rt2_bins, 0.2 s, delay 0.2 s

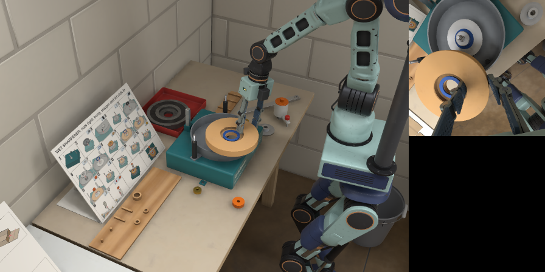R 363 61 998, 9 12 -99, -60 -79 -15, 52. Base. Camera 90 1328 2032, 25 -72 -64, -95 -33 1

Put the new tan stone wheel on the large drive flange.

0 142 104 131 128 128 129 176 128 128 128
